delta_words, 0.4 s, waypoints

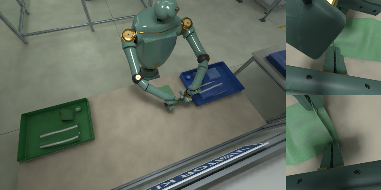R 287 1079 443, 22 97 12, 34 4 -94, 2. L 362 1032 475, -31 95 -7, -33 -4 94, 2. Base. Camera 1094, 4 89 46, 100 -4 0

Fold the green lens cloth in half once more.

R left 1 down 1 away 1 tipaway 0 open 1 L right 0 open 3 B500500500
